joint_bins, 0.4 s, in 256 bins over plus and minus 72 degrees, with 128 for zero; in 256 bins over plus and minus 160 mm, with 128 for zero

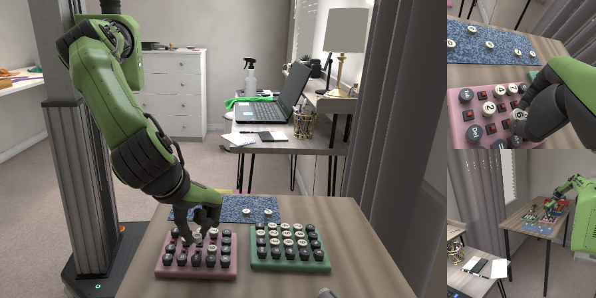R joints -56 98 44 69 66, 323 -647 64, 0 1 -100, 77 64 1, 7, tips 15 32 124, 15 62 125, 7 45 63, -10 43 56. Torso joints 601. Base. Camera 336 -1141 434, 7 93 -37, 100 -7 1

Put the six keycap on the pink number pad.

128 128 127 129 128 0 128 128 128 128 128 128 128 128 128 128 128 128 119 128 128 128
